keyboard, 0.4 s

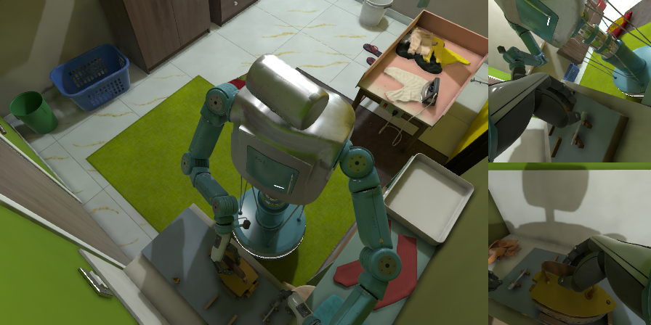R -30 1090 200, 46 78 -42, -69 2 -72, 22, tips 15 27 124, 23 64 125, 6 63 125. L 155 1181 92, -37 93 10, 37 24 -90, 19, tips 15 -30 124, 24 -64 125, 6 -64 125. Base. Camera 1274, 1 87 49, 100 -1 0

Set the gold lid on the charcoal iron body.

R> d1 f11 x15
